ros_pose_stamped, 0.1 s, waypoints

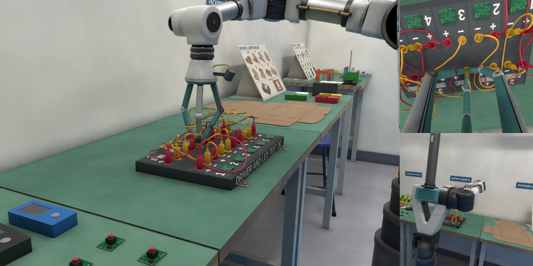R 518 102 848, 1 1 -100, 64 77 2, 5, tips 0 -7 198, 8 6 199, -8 6 199. Base. Camera 108 947 1102, 42 -87 -25, -90 -44 1
pose: {position: {x: 0.5182, y: 0.1018, z: 0.8477}, orientation: {x: 0.339, y: 0.941, z: 0.007, w: 0.003}}
gripper: {position: 0.0052}
thumb: {thumb_x: 0.0000, thumb_y: -0.0073, thumb_z: 0.1979}
index: {index_x: 0.0077, index_y: 0.0057, index_z: 0.1988}
middle: {middle_x: -0.0081, middle_y: 0.0061, middle_z: 0.1987}
base: {forward: 0.0000, left: 0.0000, turn_left: 0.000}

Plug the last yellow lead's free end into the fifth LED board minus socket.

pose: {position: {x: 0.5181, y: 0.1018, z: 0.8452}, orientation: {x: 0.339, y: 0.941, z: 0.005, w: 0.001}}
gripper: {position: 0.0420}
thumb: {thumb_x: 0.0000, thumb_y: 0.0189, thumb_z: 0.1868}
index: {index_x: -0.0258, index_y: -0.0148, index_z: 0.1807}
middle: {middle_x: 0.0255, middle_y: -0.0148, middle_z: 0.1805}
base: {forward: 0.0001, left: -0.0003, turn_left: 0.000}
